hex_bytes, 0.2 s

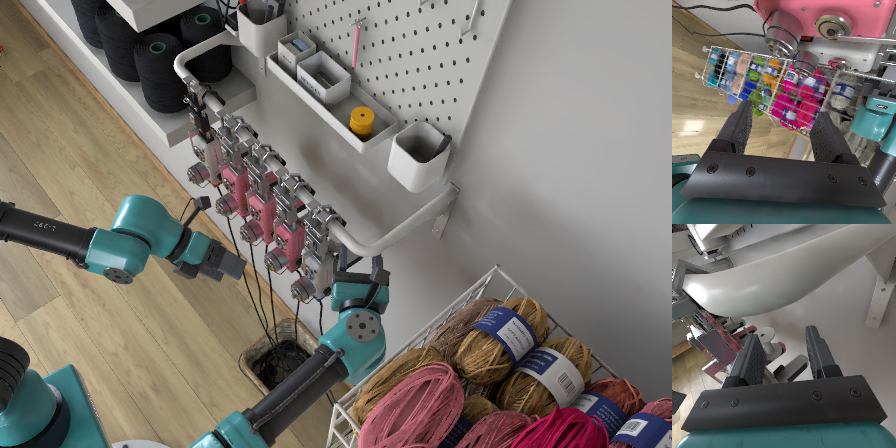R 97 955 532, 3 4 100, 100 6 -3, 50. L -149 1041 542, 77 62 -14, 56 -77 -32, 70. Camera 2321, 5 85 53, 100 -6 0

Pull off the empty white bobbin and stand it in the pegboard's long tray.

7E37CE8748AA7EA74F7907F38B48AC9349189BD416
